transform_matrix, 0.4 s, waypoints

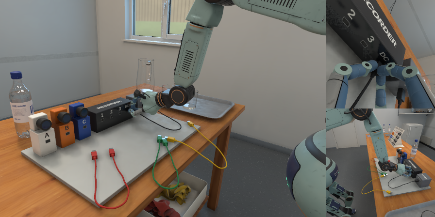R 667 -87 71, 90 3 -44, 21 -91 36, 4, tips 0 -15 144, 0 1 138, -12 7 144. Base. Camera 95 548 389, 52 -78 -34, -82 -56 5
matrix: 0.388 0.210 0.898 0.667 0.414 -0.910 0.034 -0.087 0.824 0.358 -0.440 0.071; gripper: 0.004; thumb: 0.000 -0.015 0.144; index: 0.000 0.001 0.138; middle: -0.012 0.007 0.144
base: 0.000 0.000 0.000

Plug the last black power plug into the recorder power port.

matrix: 0.383 0.209 0.900 0.669 0.414 -0.909 0.035 -0.087 0.825 0.359 -0.435 0.071; gripper: 0.000; thumb: 0.000 -0.009 0.141; index: -0.004 -0.001 0.135; middle: -0.004 0.002 0.140
